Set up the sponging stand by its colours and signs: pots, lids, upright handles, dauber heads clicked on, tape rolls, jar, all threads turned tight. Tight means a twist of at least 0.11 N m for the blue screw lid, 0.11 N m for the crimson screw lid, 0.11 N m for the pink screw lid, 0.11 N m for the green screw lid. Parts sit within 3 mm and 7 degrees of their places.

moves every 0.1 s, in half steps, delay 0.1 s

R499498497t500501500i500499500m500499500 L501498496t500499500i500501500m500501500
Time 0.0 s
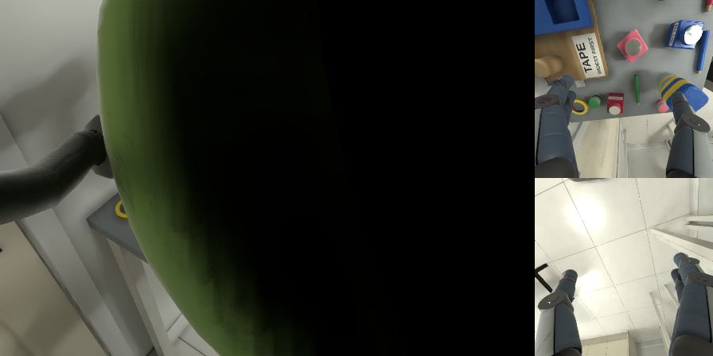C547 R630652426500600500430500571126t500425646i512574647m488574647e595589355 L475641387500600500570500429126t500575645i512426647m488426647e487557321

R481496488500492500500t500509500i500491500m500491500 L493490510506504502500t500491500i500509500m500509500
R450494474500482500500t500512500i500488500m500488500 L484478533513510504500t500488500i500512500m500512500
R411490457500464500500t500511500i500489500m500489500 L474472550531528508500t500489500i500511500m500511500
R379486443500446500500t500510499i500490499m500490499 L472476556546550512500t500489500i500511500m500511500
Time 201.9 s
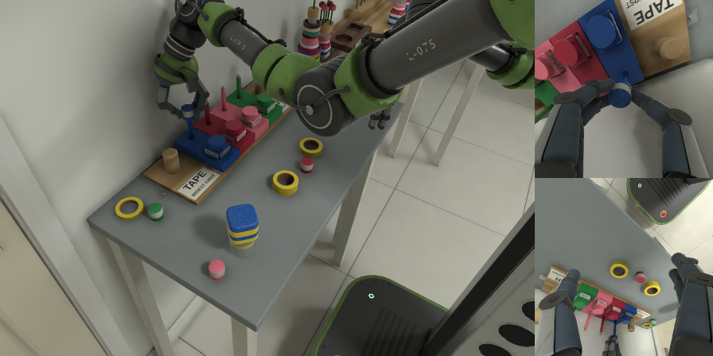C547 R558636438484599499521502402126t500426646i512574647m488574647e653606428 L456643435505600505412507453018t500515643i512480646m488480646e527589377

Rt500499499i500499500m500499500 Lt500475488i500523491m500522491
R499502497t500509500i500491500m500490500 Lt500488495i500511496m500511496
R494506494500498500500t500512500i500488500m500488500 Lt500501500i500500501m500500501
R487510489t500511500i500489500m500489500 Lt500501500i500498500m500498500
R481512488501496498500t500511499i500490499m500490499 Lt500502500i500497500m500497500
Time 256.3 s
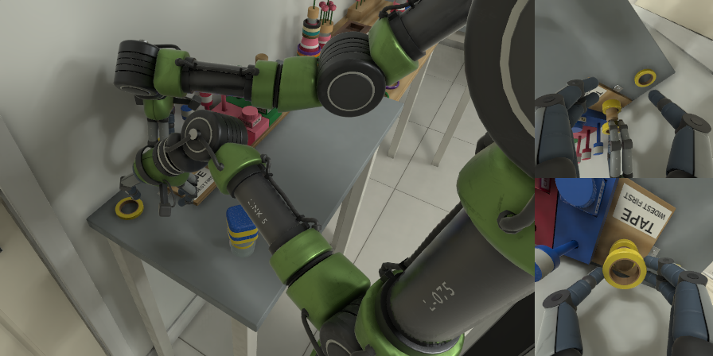C547 R449649415500600500496500400050t500466645i512534647m488533647e534586386 L452647375477593529403481485067t500543645i512458647m488458647e533609292

hold
R502508501
R502518501
R502528501
R502534501
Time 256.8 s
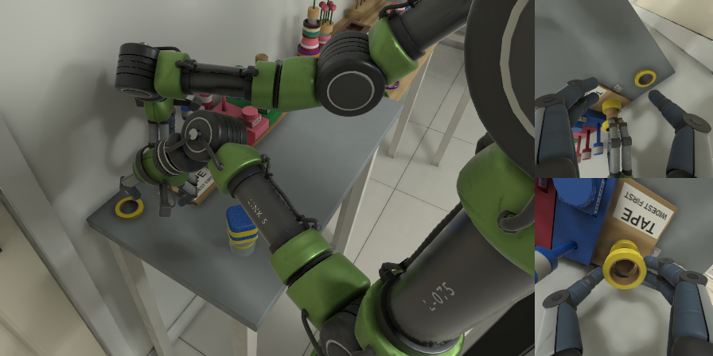C547 R449652416500600500497500400050t500466645i512534647m488533647e533586387 L452647375477593529403481485067t500543645i512458647m488458647e533609292

R503536499
R503538499
R503534499
R503526499
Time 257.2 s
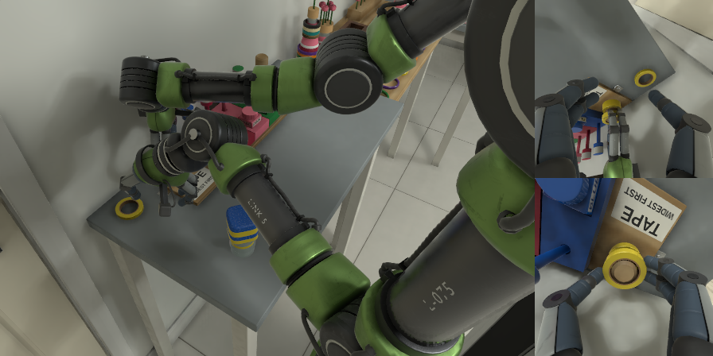C547 R449659416500600500497500400050t500466645i512534647m488533647e532585387 L452647375477593529403481485067t500543645i512458647m488458647e533609292

R503516499
hold
hold
hold
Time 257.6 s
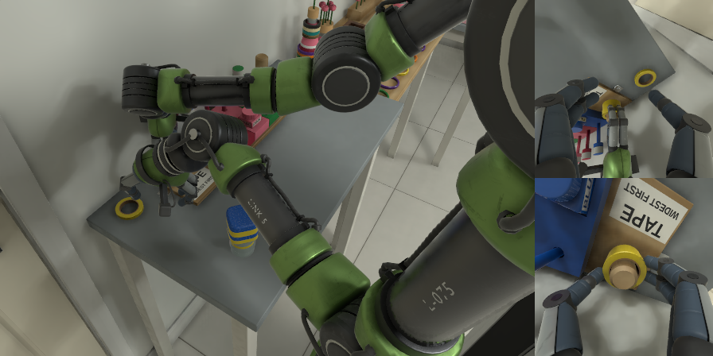C547 R449660415500600500496500400050t500466645i512534647m488533647e532584387 L452647375477593529403481485067t500543645i512458647m488458647e533609292

Rt500508499i500493499m500493499
Rt500503500i500498500m500498500
Rt500499500i500501500m500501500
Rt500498500i500502500m500502500
Rt500497500i500503500m500503500
Rt500496500i500504500m500504500
Rt500494500i500505500m500506500
R502498501
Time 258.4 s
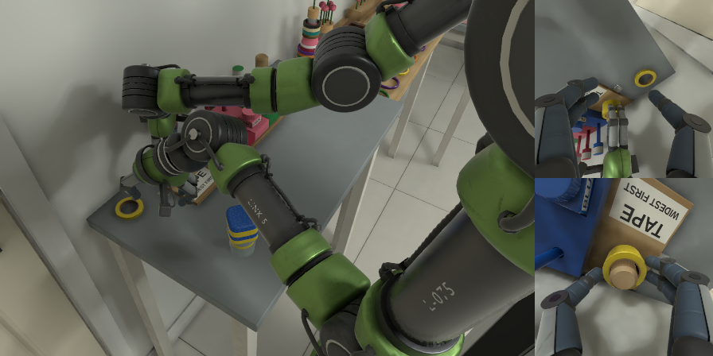C547 R449660415500600500496500400058t500462645i512538647m488537647e532584387 L452647375477593529403481485067t500543645i512458647m488458647e533609292

hold
Rt500499500
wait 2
R504492499
R507466498
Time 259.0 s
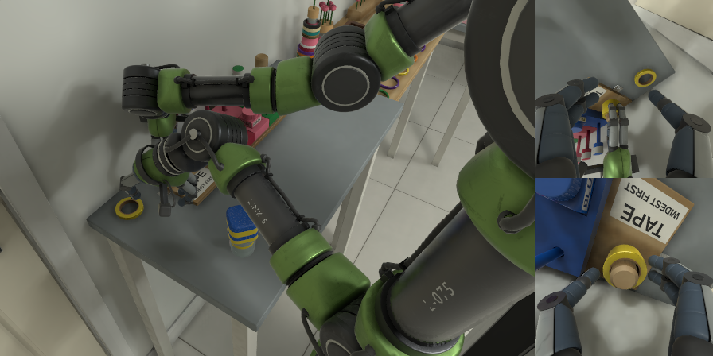C547 R449660416500600500496500400065t500458645i512540647m488541647e532584387 L452647375477593529403481485067t500543645i512458647m488458647e533609292

R514438496500496500500
R539420489500482500500
R571418480500468500500
R603426472500450500500
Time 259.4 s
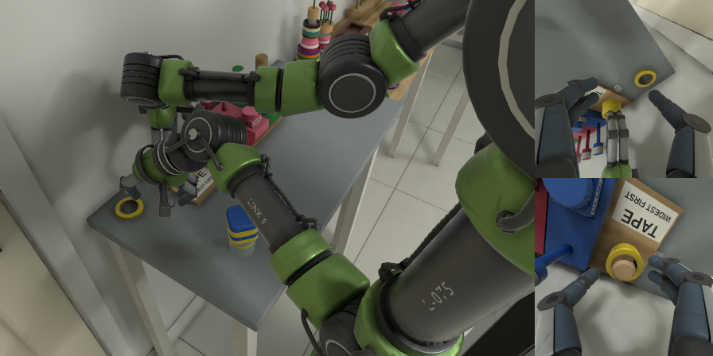C547 R453649414500600500504500400065t500458645i512540647m488541647e540591385 L452647375477593529403481485067t500543645i512458647m488458647e533609292

R631436464500434500500
R652452457500418500500
R665472455501408498500
R670492453501404498500 L489506507497498497500
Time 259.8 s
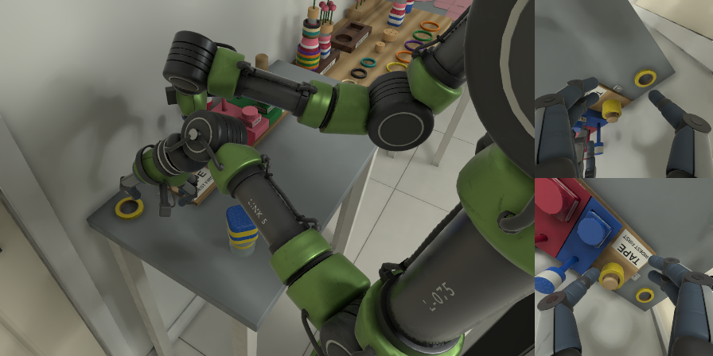C547 R476641408500600500544500410065t500458645i512541647m488541647e567605382 L452647375477593529403481485067t500543645i512458647m488458647e533609292

R669510455501408498500 L464520520488496490500
R654520458500422500500 L437538535479492481500
R623522467500444500500 L414548546469488473500
R592520474500462500500 L404554552462486467500
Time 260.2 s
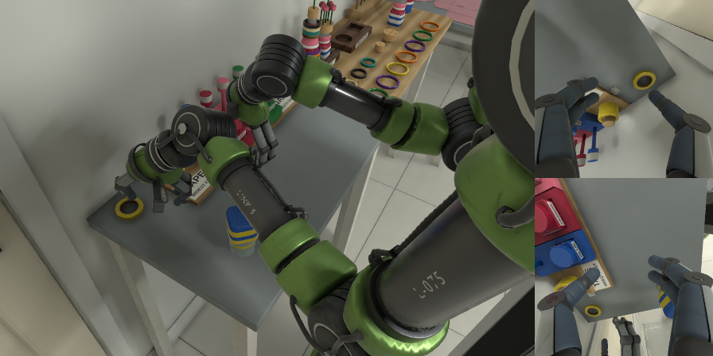C547 R499643402500600500577500436065t500458645i512541647m488541647e597610378 L446651378482596522402486483067t500543645i512458647m488458647e523607304

R558514483500478500500 L409550549465488470500
L422542541472490475500
L450528524482494484500
hold
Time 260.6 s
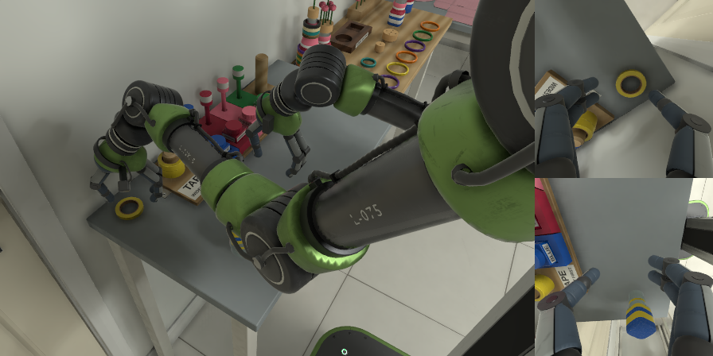C547 R508645400500600501585500447065t500458645i512541647m488541647e606609377 L432659386498600503402499478067t500543645i512458647m488458647e505594324

hold
hold
hold
hold
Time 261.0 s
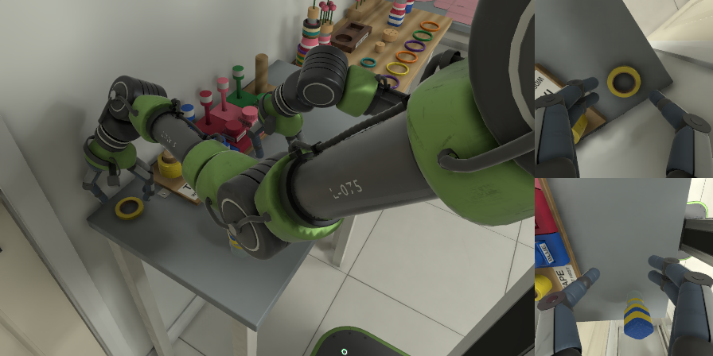C547 R508645399500600500585500447065t500458645i512541647m488541647e606609377 L430660387500600500403500477067t500543645i512458647m488458647e503593326

L500500500
hold
R501500498
hold
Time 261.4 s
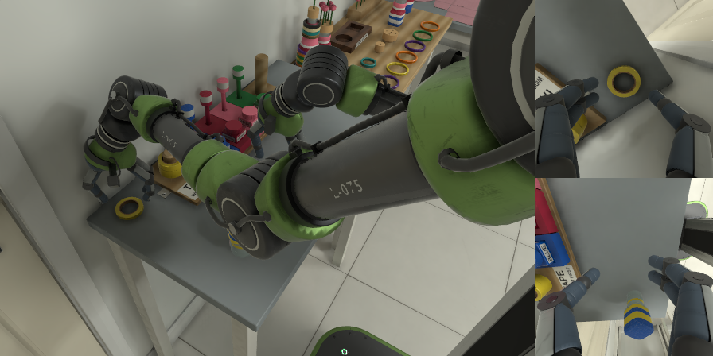C547 R508645399500600500585500447065t500458645i512541647m488541647e606609377 L430661387500600500403500477067t500543645i512458647m488458647e503593326

hold
L501518498
L501534498
L501540498
L500534500
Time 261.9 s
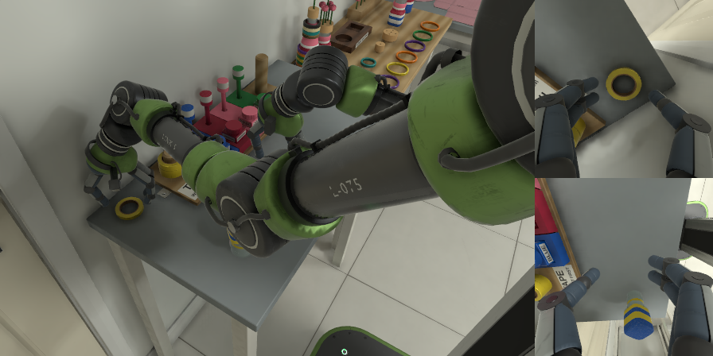C547 R508645399500600500585500447065t500458645i512541647m488541647e606609377 L430666387500600500403500477067t500543645i512458647m488458647e502592326

L500530500
L503526499
hold
hold
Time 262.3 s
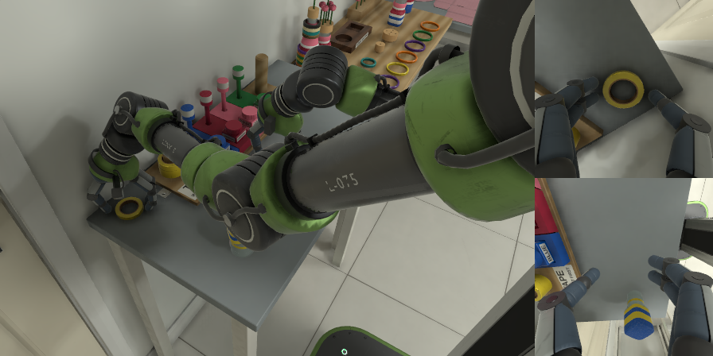C547 R508645399500600500585500447065t500458645i512541647m488541647e606609377 L430669387500600500403500477067t500543645i512458647m488458647e501591327

hold
L501502498
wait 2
Lt500495500i500505500m500505500
hold
Lt500495500
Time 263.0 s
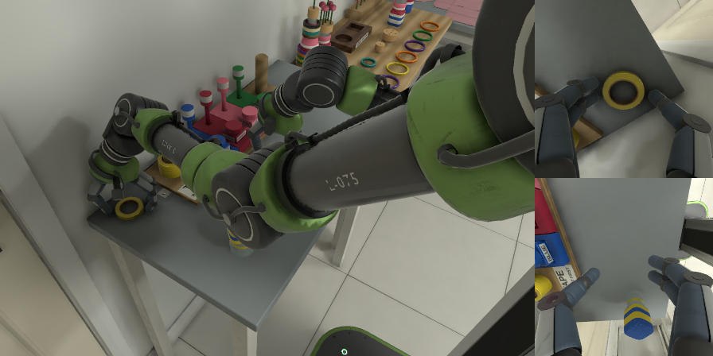C547 R508645399500600500585500447065t500458645i512541647m488541647e606609377 L429669387500600501403501478063t500540645i512460646m488460647e501591328

Lt500495500i500505500m500505500
Lt500495500i500505500m500505500
Lt500495500i500505500m500505500
Lt500495500i500505500m500505500
Lt500495500i500505500m500505500
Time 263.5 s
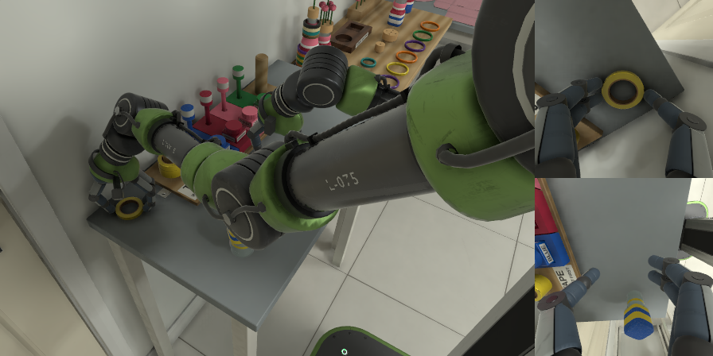C547 R508645399500600500585500447065t500458645i512541647m488541647e606609377 L429669387500600501403500477053t500535646i512465647m488466647e501591328

Lt500501500i500501500m500500501
Lt500496500i500503500m500503500
Lt500491498i500506499m500506499
Lt500487498i500508499m500508499
L504490499t500489498m500509499
L506466502499498502500t500489498i500509499m500510499
L513432512499494502500i500510499m500510498
L523398528500488500500
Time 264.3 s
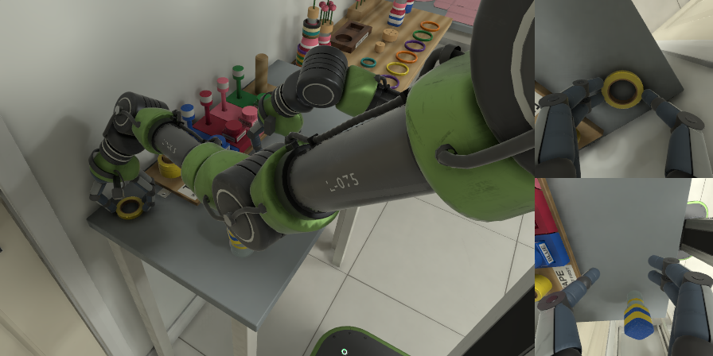C547 R508645399500600500585500447065t500458645i512541647m488541647e606609377 L430665388500600500403500476050t500533645i512465647m488466647e502592327

L538384547500480500500
L551384571500474500500
L564414589498472499500
L574456605498472499500
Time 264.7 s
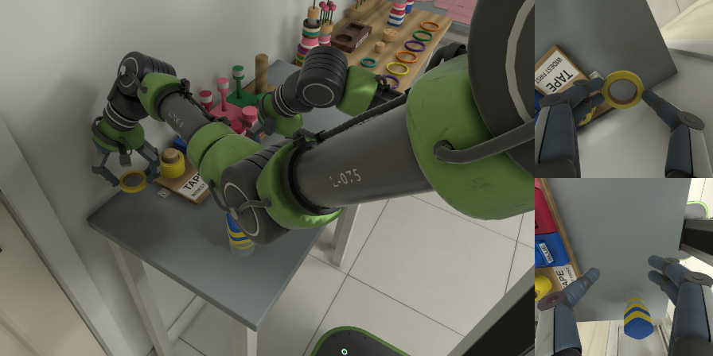C547 R508645399500600500585500447065t500458645i512541647m488541647e606609377 L437647398499600501407500464050t500533645i512465647m488466647e504588333

L573496602499476497500
L562518589501482498500
L544520560500488500500
L526514531
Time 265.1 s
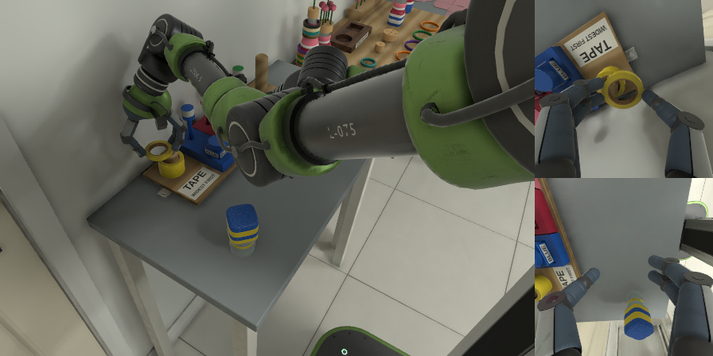C547 R508645399500600500585500447065t500458645i512541647m488541647e606609377 L446648412500600500411500454050t500533645i512465647m488466647e504577347

hold
hold
L503498499
hold
